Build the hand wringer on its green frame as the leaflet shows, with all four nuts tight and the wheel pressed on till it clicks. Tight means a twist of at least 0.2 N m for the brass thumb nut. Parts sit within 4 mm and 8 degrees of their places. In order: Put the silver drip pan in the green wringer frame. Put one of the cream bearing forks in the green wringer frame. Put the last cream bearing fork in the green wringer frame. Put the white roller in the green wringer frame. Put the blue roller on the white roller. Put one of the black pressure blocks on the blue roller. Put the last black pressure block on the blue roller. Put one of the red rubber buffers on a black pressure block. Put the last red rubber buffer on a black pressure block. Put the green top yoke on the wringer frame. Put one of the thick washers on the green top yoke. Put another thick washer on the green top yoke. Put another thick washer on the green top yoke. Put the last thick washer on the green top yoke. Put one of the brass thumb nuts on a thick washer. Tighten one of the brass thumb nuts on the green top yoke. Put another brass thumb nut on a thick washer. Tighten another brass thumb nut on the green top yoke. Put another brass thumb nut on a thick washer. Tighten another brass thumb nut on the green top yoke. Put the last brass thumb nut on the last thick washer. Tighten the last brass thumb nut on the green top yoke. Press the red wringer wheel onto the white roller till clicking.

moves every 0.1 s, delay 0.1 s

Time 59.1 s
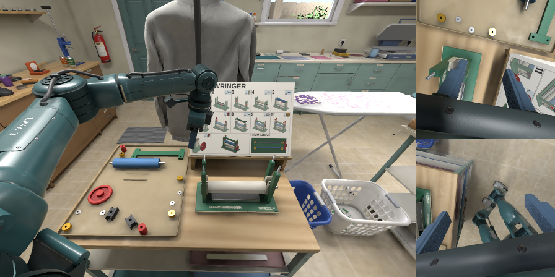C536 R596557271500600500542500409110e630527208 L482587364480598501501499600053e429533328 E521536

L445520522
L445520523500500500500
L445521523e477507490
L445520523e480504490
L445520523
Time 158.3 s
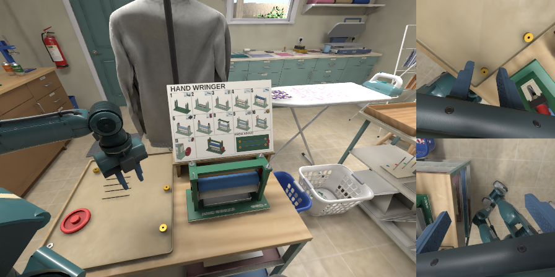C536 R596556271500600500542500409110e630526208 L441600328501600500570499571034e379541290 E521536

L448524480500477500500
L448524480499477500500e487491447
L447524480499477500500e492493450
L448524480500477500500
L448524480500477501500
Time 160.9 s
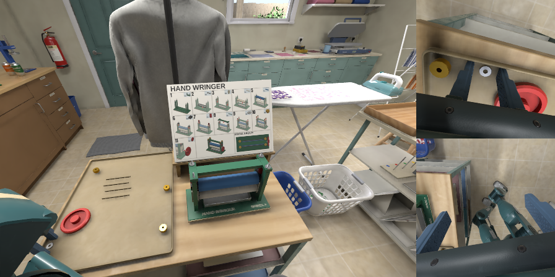C536 R596556271500600500542500409110e630526208 L377641303500600500481500598033e370536248 E521536

hold
hold
hold
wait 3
L500488500
L503475501500501500500
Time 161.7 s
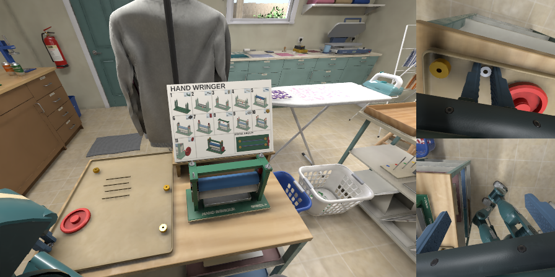C536 R596556271500600500542500409110e630526208 L377641303500600500482500598016e370536248 E521536

L518470504500507500500
L535471508500515500500e501497498
L546472512499520500500e499499507
L553473514500523499500e498500515
L555475515500525499500e498504524
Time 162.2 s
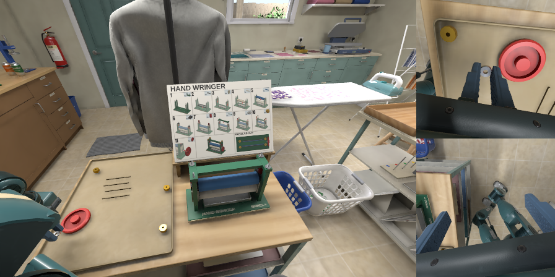C536 R596556271501600500542500409110e630526208 L390626307500600500501500600016e371533245 E521536

L556475515500524500500e498508530
L556474514500524500500
L555474514500524500500
L555475514500524500500
L555475515500524500500
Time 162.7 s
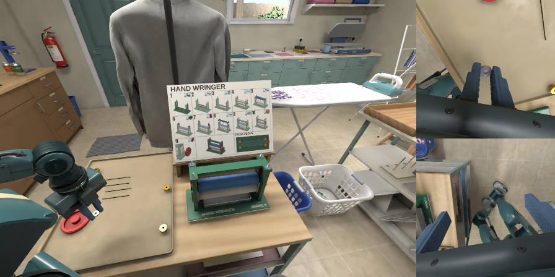C536 R596556271500600500542500409110e630526208 L421612315500600500546500589016e370537263 E521536

L555474515499524499500
L555474515499524499500
L555475515500524500500
L555475515501525500500e537500559
L556474515500525500500
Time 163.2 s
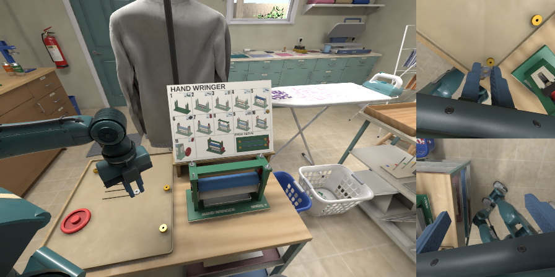C536 R596556271501600500542500409110e630526208 L452598323500600500581500559016e382542295 E521536

L555474515500524500500
L553478514500523499500
L548482513500521499500
L538490510500516500500
L527498507501511500500
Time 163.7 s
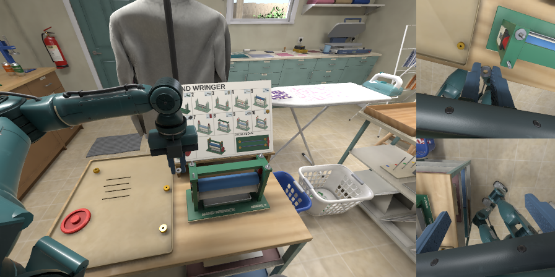C536 R596556271501600500542500409110e630526208 L481585330500600499598500518016e407539320 E521536

L514501503501506499500
hold
hold
hold
L500508501500499500500
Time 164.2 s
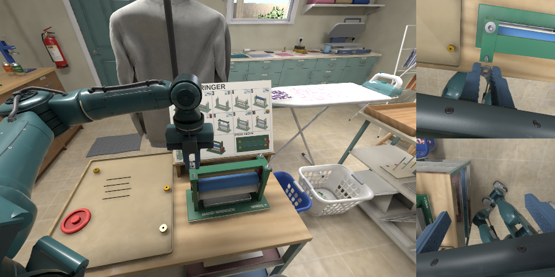C536 R596556271501600500542500409110e630526208 L488585332500600500600500507016e414539324 E521536

L500514502500498500500
L500515501
L500513500
L500511500
L500508501
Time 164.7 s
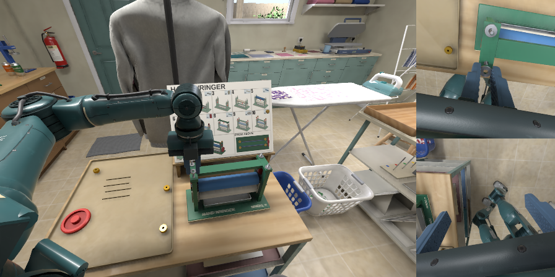C536 R596556271500600500542500409110e630526208 L488591332500600500600500509016e414542323 E521536

L500504500
hold
hold
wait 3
L500504500
L500507500e500499500
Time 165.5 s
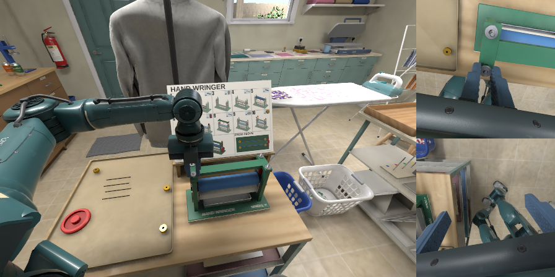C536 R596556271500600500542500409110e630526208 L488593332500600500600500509016e414543323 E521536

L500508500
L500506500
L500504500
hold
hold
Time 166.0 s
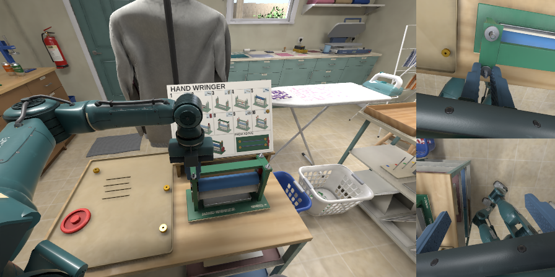C536 R596556271500600501542500409110e630526208 L488596333500600500600500509016e414543323 E521536

hold
hold
L500501500499500500515
L500501500499500500512
hold
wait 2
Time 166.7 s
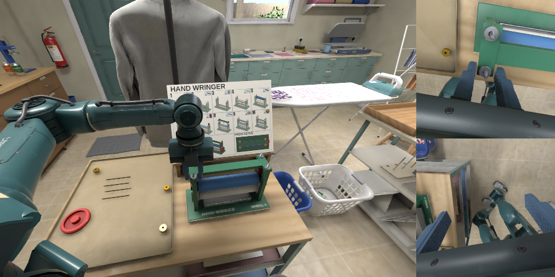C536 R596556271500600500542500409110e630526208 L488596332500600499600500509028e414543323 E521536

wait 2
L500487500
L499475500500498500500
L496472498501492500500
L492477495500484500513
L489486493500477500500
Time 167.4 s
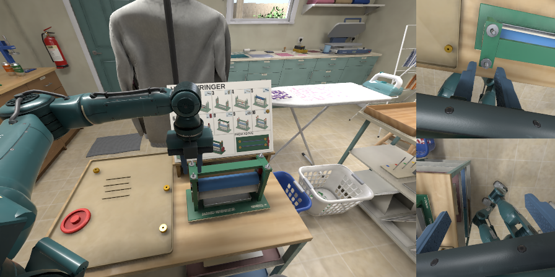C536 R596556271500600500542500409110e630526208 L488588332500600500599500514028e413540323 E521536

L487495491500472500500
L487498491500470500500
L487499492500470500500e487497492
L488501492500470500500e488495492
L488504491499470500500e489498492
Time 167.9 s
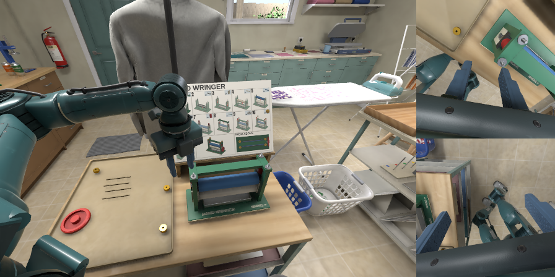C536 R596556271500600500542500409110e630526208 L481584328501600500579499561041e406538319 E521536

L486514490499470501500
L483526489500470500500
L484535490500470500500
L486539490500470500500
L487541491500470500500
